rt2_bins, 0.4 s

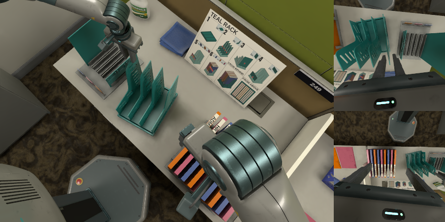R 490 -180 608, 0 0 -100, 0 100 0, 128. L 589 314 296, 0 0 -100, -35 94 0, 25. Camera 413 -141 1139, 17 21 -96, 77 -63 0

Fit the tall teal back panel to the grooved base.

0 128 128 128 128 128 128 0 114 198 135 128 127 112 206
